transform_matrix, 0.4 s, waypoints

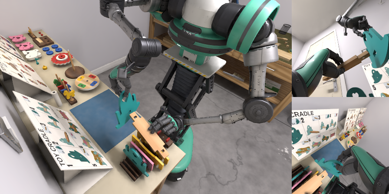R 455 -7 315, -7 11 -99, 29 -95 -13, 5, tips 16 36 124, 23 57 125, 6 55 125, -10 43 56, -22 42 51. L 432 133 195, 99 -10 2, 0 -16 -99, 8, tips 15 -36 125, 23 -58 125, 7 -59 125, -10 -43 56, -22 -42 51. Base. Camera 721 341 747, -52 -46 -72, -71 71 6
right matrix: 0.955 0.288 -0.072 0.455 0.295 -0.949 0.110 -0.007 -0.037 -0.126 -0.991 0.315; gripper: 0.005; thumb: 0.016 0.036 0.124; index: 0.023 0.057 0.125; middle: 0.006 0.055 0.125; ring: -0.010 0.043 0.056; little: -0.022 0.042 0.051
left matrix: -0.105 0.005 0.994 0.432 -0.981 -0.164 -0.103 0.133 0.163 -0.986 0.022 0.195; gripper: 0.008; thumb: 0.015 -0.036 0.125; index: 0.023 -0.058 0.125; middle: 0.007 -0.059 0.125; ring: -0.010 -0.043 0.056; little: -0.022 -0.042 0.051
base: 0.000 0.000 0.000

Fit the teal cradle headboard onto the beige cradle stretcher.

right matrix: 0.955 0.288 -0.072 0.455 0.295 -0.949 0.110 -0.006 -0.037 -0.126 -0.991 0.315; gripper: 0.000; thumb: 0.016 0.047 0.121; index: 0.022 0.052 0.124; middle: 0.005 0.050 0.123
left matrix: -0.148 -0.074 0.986 0.439 -0.976 -0.149 -0.157 0.119 0.159 -0.986 -0.050 0.195; gripper: 0.000; thumb: 0.017 -0.048 0.121; index: 0.023 -0.051 0.123; middle: 0.006 -0.055 0.123; ring: -0.010 -0.044 0.056; little: -0.021 -0.041 0.052
